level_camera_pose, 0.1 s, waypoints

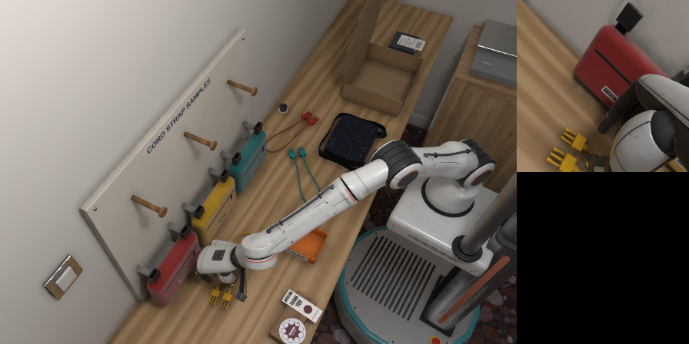R -131 1301 530, 2 100 1, -96 1 30, 21, tips 21 37 177, 22 96 178, 9 62 106, -14 57 94, -30 56 85. Camera 1368, 0 81 59, 100 0 0
R467825383502600501404501530021t500500500i500500500m500500500r500500500l500500500

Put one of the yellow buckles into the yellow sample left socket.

R466826382500600501405500530020t500499500i499500501m500501500
